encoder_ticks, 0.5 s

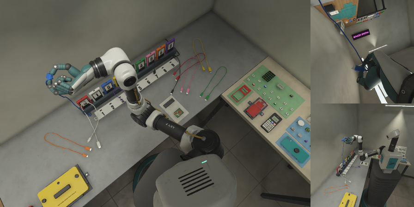R joints 58 0 117 66 -82 -126, 545 -23 637, 78 49 40, -36 86 -35, 5, tips 19 32 107, 19 59 109, 7 45 63, -10 42 56, -22 42 51. Torso joints 423. Base. Camera 104 18 1143, 22 -31 -93, -81 -59 1
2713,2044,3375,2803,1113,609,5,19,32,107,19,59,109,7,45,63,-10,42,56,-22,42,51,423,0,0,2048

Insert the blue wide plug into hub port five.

2742,2159,3431,2921,1063,920,0,19,42,102,20,49,103,7,45,63,-10,41,57,-21,42,51,423,0,0,2048
